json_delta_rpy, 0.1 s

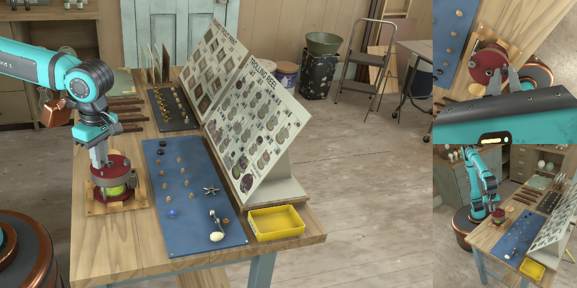R 392 -437 141, 0 0 -100, -91 -42 0, 16. Camera 113 -1252 742, 53 65 -54, 80 -60 6

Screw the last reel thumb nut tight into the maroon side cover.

{"arm": {"position": {"x": -0.1, "y": 0.0, "z": -4.1}, "grip": 0.00}}
